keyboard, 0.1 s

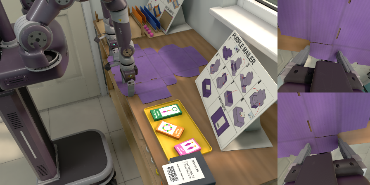R -105 776 951, -7 100 3, 31 5 -95, 92. L -193 776 1219, -5 100 -6, 31 -4 -95, 92. Base. Camera 793, -4 65 76, 100 7 0

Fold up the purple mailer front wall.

R> d1 r1 s2 x2 L> a1 r2 w2 x3
